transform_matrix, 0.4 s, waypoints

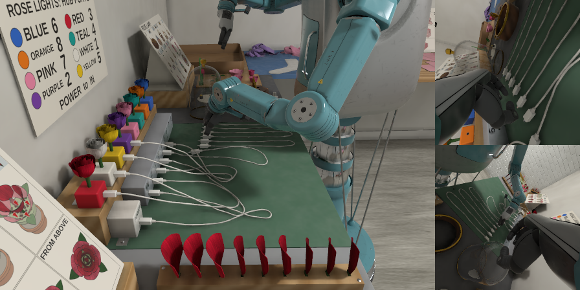R 399 -220 257, 24 -1 -97, 0 100 -1, 9, tips 18 30 106, 18 64 108, 6 44 74. L 457 51 40, 46 0 -89, 0 100 0, 9, tips 18 -30 106, 18 -64 108, 6 -44 74. Base. Camera 383 1013 512, 3 -88 -48, -100 -2 -3
right matrix: -0.970 -0.001 0.242 0.399 -0.003 1.000 -0.008 -0.220 -0.242 -0.008 -0.970 0.257; gripper: 0.009; thumb: 0.018 0.030 0.106; index: 0.018 0.064 0.108; middle: 0.006 0.044 0.074
left matrix: -0.886 -0.001 0.465 0.457 0.000 1.000 0.001 0.051 -0.465 0.001 -0.886 0.040; gripper: 0.009; thumb: 0.018 -0.030 0.106; index: 0.018 -0.064 0.108; middle: 0.006 -0.044 0.074
base: 0.000 0.000 0.000

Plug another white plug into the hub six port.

right matrix: -0.970 -0.001 0.242 0.398 -0.003 1.000 -0.008 -0.220 -0.242 -0.008 -0.970 0.257; index: 0.017 0.064 0.108
left matrix: -0.886 -0.001 0.464 0.430 0.000 1.000 0.000 0.051 -0.464 0.000 -0.886 0.009; thumb: 0.017 -0.030 0.106; index: 0.017 -0.064 0.108
